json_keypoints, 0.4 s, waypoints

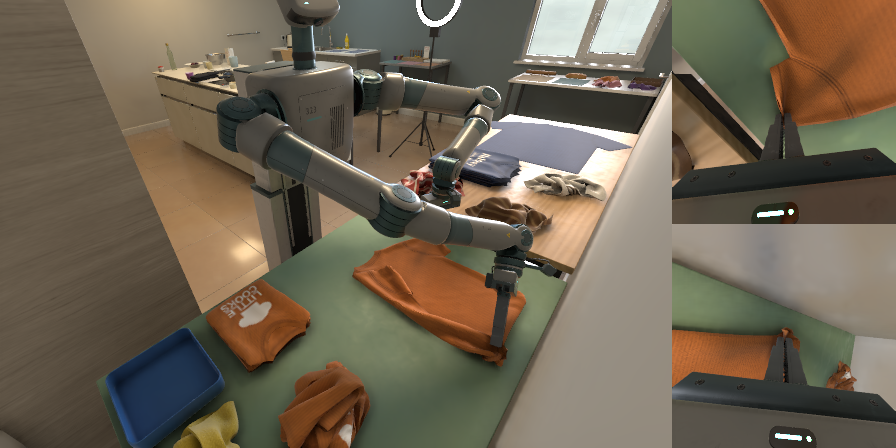R 730 -40 26, 28 -68 -68, 0 -71 71, 3. L 398 255 17, 0 0 -100, -47 -88 0, 4. Base. Camera 782 -616 699, -59 57 -57, 72 70 -4
{"right": {"points": [697.3, 41.7, 107.7, 730.4, -31.6, 17.8, 730.4, -47.9, 34.1]}, "left": {"points": [398.5, 254.9, 137.4, 392.4, 244.0, 17.5, 403.6, 265.1, 17.4]}, "base": [0.0, 0.0, 0.000]}

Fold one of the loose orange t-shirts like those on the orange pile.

{"right": {"points": [696.4, 44.0, 103.3, 729.4, -29.9, 14.1, 729.5, -44.3, 28.4]}, "left": {"points": [398.3, 254.7, 137.8, 392.4, 243.2, 17.7, 404.7, 266.5, 17.8]}, "base": [-0.1, 0.0, 0.000]}
